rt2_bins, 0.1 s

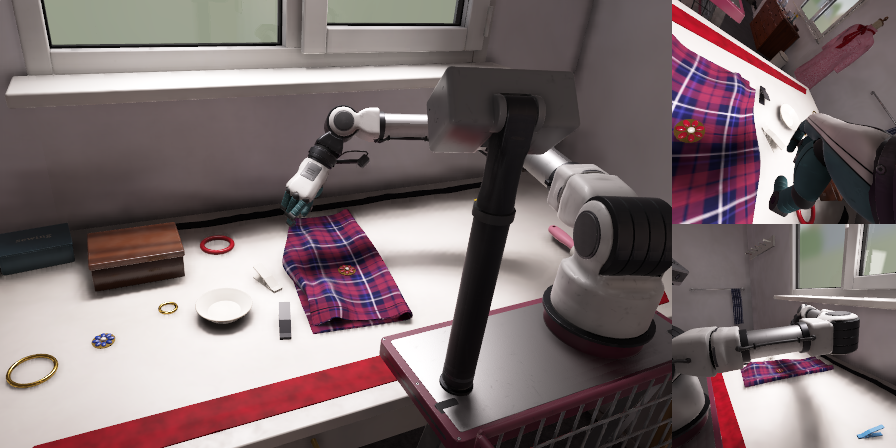R 784 250 103, 20 21 -96, -69 73 2, 24, tips 16 21 107, 16 76 109, 7 44 74, -10 40 66. Camera -200 615 652, 80 -38 -47, -40 -92 6

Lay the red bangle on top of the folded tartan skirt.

0 139 139 128 130 125 126 201 128 128 128 128 128 128 127 128 128 128 129 128
